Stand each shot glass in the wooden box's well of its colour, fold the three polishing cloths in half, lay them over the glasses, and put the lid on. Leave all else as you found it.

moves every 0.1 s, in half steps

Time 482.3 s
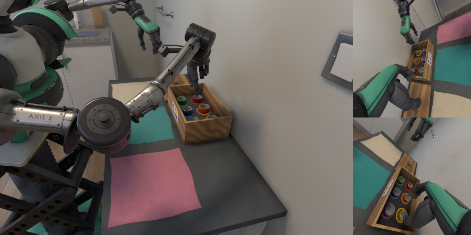C534 R515581416515599501495500600054t515512624i524581625m506581625r490540566l478539560e464562331 L470568482505600508420499560054t515488624i524419625m506419625r490459566l479460559e369533509

hold
hold
R498496498 L500498498
R502498494 L504498494 B498501501
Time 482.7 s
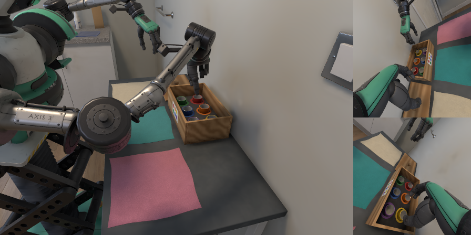C534 R515580416515599501495500600054t515512624i524581625m506581625r490540566l478539560e464561331 L470567482505600508420500560054t515488624i524419625m506419625r490459566l479460559e369533509

R509498488500502500500 L511498491 B497503503
R509498484 L513498489500502500500 B496504504
R511498483 L515498487 B495504505
R515500479500502500500 L519500481498502500500 B493505506
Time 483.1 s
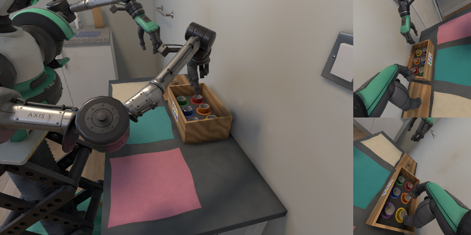C534 R516580416515599501494500600054t515512624i524581625m506581625r490540566l478539560e463561331 L470567481505600507420499560054t515488624i524419625m506419625r490459566l479460559e370535511

R517498473500504500500 L523498477500504500500 B493506507
R518498471 L527498475 B492507508
R522498469500504500500 L531500474500504498500 B491508509
R526500465500504500500 L534500470 B490509510
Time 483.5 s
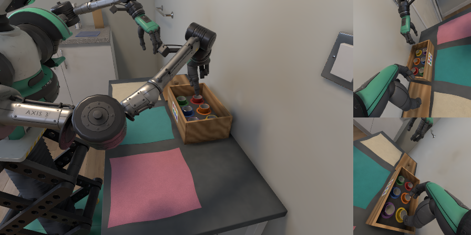C534 R516580416515599501495499600054t515512624i524581625m506581625r490540566l478539560e460561333 L470567481505600508420500560054t515488624i524419625m506419625r490459566l479460559e371538516

R524498461500504500500 L534498468500504500500 B489510510
R526498459500504500500 L536498466500504500500 B488510511
R528498457500506500500 L538498466500504500500 B488510511
R528498455 L540498464500504498500 B488510512
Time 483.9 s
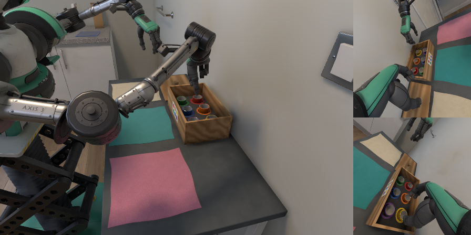C534 R515580416515599501495499600054t515512624i524581625m506581625r490540566l478539560e457561336 L470567481505600508420499560054t515488624i524419625m506419625r490459566l479460559e375545521

R530498454498504500500 L542500462500504500500 B487511512
R532500454498506500500 L542500462500504500500 B487511512
R530498456500506498500 L542498462498506500500 B487511512
R530498456500504498500 L542498462500506498500 B487511512
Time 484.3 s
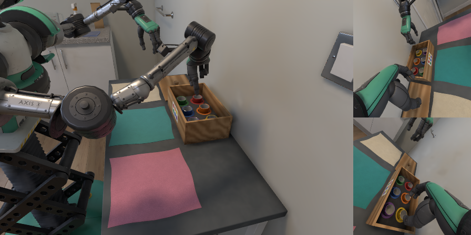C534 R515580416516599501495500600054t515512624i524581625m506581625r490540566l478539560e453560340 L470567481505600507420500560054t515488624i524419625m506419625r490459566l479460559e379552524

R530498454500504500500 L542500460500504498500 B487511512
R530498456500504500500 L540498462500504500500 B487511512
R528498457500506500500 L538498464500504500500 B487511512
R528500459 L538500466500504500500 B488510511
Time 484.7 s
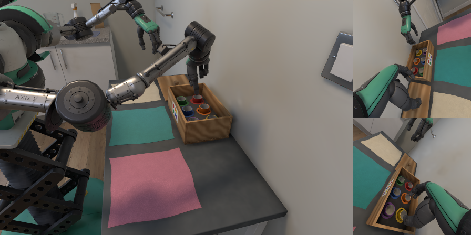C534 R515580416515599501495500600054t515512624i524581625m506581625r490540566l478539560e449559345 L469567481505600507420499560054t515488624i524419625m506419625r490459566l479460559e381556525

R526498459500504500500 L536500468500504498500 B489509511
R526498461500504500500 L534498468500504498500 B490509510
R524500465500504500500 L532500470500504500500 B490509509
R520500471500504500500 L527500473500504500500 B491508508
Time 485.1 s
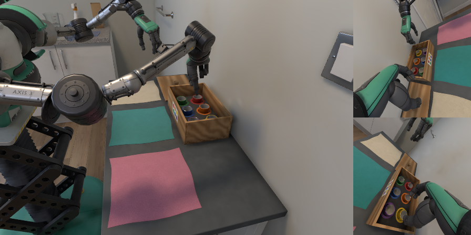C534 R515580416515599501495499600054t515512624i524581625m506581625r490540566l478539560e446557349 L469567481505600507420499560054t515488624i524419625m506419625r490459566l479460559e381557525

R517500473 L525498477 B492506508
R515498475500502500500 L521498479500502500500 B493505507
R515498479500502500500 L519500481500502500500 B494505506
R511498483 L515500487500502498500 B495504504
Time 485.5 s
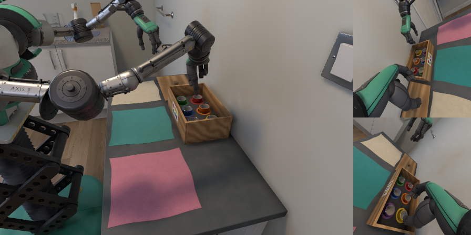C534 R515580416515599502494499600054t515512624i524581625m506581625r490540566l478539560e444556352 L469567481505600507420499560054t515488624i524419625m506419625r490459566l479460559e381558524

R507498490 L511498491500502498500 B497503503
R504500492500502500500 L506498494 B498502502
L504498496
hold
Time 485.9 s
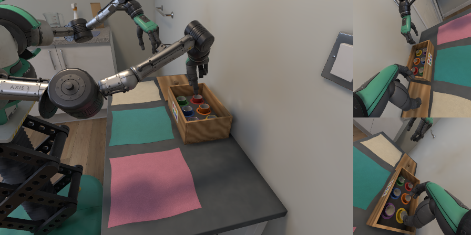C534 R515580416515599501495499600054t515512624i524581625m506581625r490540566l478539560e443556353 L469567481505600507420500560054t515488624i524419625m506419625r490459566l479460559e381558524

R500500500
L500500500
hold
hold
hold
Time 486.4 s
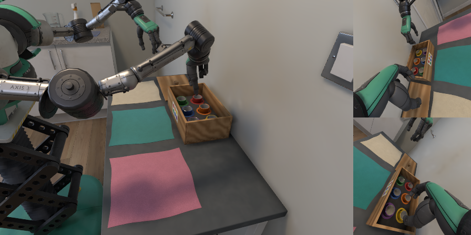C534 R515580416515599501495499600054t515512624i524581625m506581625r490540566l478539560e443556353 L469567481505600507420500560054t515488624i524419625m506419625r490459566l479460559e381558524

R498500494500502500500t500502500i500499500m500499500 L500502494t500497500i499501500m500501500
R497502488500504500500t500507500i500497500m500497500r500500498l501500498 L499504484500498500500t500493500i499503500m500503500r500500498l500500499
R493504476500510502500t500501500i500499500m500499500r501500500l501500500 L500508470500494500500t500499500i500501500m500501500r500501500l500500501
R490506463502514502500r500500501 L500512458498492500500
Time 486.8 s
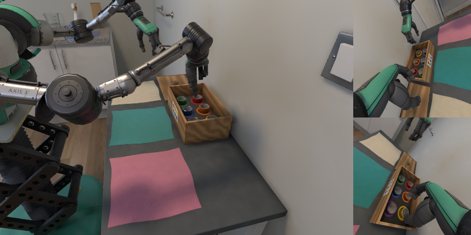C534 R514581413514599501500499600049t515515625i524579625m506580625r490540565l479539559e443558350 L469569477505600507418500558049t515485624i524421625m506420625r490460566l479461559e382558523

R487510449502520502500i500501500r500500501l500500501 L501518442498488500500i500499500r500500501
R485512441502522504500 L502522430498486500500
R483512435502526504500 L500524424498486500500
R482514431502528504500 L500526422496486500500
